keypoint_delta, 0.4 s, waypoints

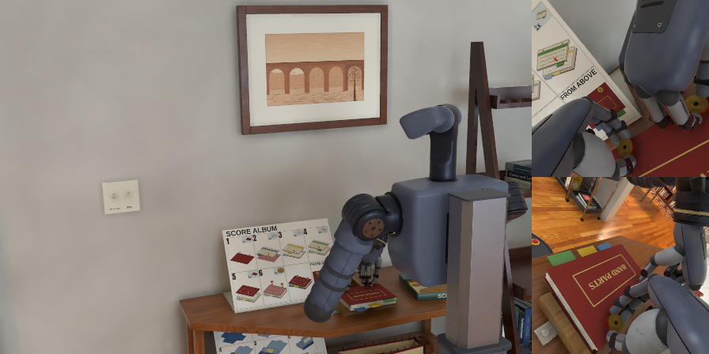R 361 817 1995, 0 100 0, -75 0 -66, 18, tips 15 29 124, 24 63 126, 6 61 125, -10 40 64, -21 39 57. L 256 815 1961, -1 100 0, 34 0 -94, 20, tips 16 -26 124, 24 -62 126, 6 -60 125, -10 -40 66, -22 -39 59. Base. Camera 886, -1 20 98, 100 3 0

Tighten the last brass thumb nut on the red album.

R500500500493501474505500524t502511497i499494498m500496498r500500495l500500497 L500500499479501518523501485t500489498i499506498m500507497r500500495l502500496 B500500500
